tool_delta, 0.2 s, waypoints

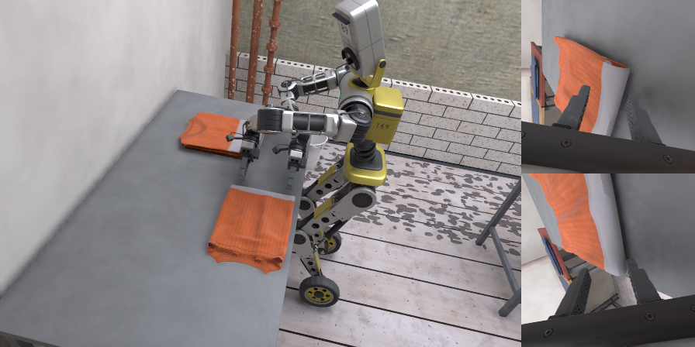R 205 920 1067, -16 59 -79, 12 81 58, 48. L 22 921 1103, -16 59 -79, 12 80 58, 48. Base. Camera 1778, 6 63 77, 99 -10 0

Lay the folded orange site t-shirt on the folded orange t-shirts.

R501510517500500500500 L500511518501500499500 B500500500
